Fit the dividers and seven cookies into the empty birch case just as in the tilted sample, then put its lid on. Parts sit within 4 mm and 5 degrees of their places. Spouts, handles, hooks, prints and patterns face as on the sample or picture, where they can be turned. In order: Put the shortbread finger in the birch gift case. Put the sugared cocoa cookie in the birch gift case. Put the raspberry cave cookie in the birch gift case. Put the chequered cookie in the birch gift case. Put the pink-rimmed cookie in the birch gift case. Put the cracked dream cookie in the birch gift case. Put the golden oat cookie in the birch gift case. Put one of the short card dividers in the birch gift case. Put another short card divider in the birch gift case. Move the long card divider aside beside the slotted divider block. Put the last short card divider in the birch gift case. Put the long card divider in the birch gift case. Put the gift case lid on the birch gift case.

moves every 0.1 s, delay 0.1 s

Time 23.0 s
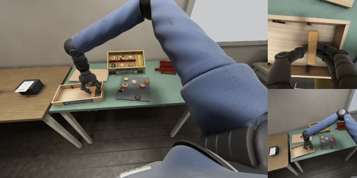C546 R420654386500600500599500515026t500475676i515523677m485523677e519521386

R500491499t500499500i500501500m500501500
R498485498t500498500i500502500m500502500
R488485496t500498500i500503500m500503500
R477489494500500499500e476497493
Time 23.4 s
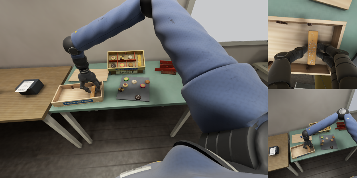C546 R419650386499600500599501515030t500472676i515525678m485525678e518518385

R469495494i500502500m500502500e468500491
R468499494t500499500i500502500m500502500
R474506495t500498500
R482511496
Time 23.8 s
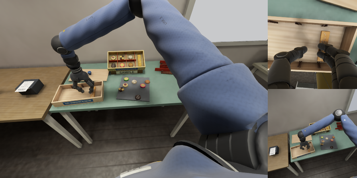C546 R407650384501600500599500515034t500471676i515527678m485527678e506519382

R498511498i500501500m500501500
R512506501
R518501502
R515500501
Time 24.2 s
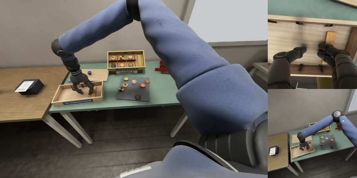C546 R409653384500600500599500515036t500470676i515528678m485528678e508521383

R507499500
R502499499
hold
hold
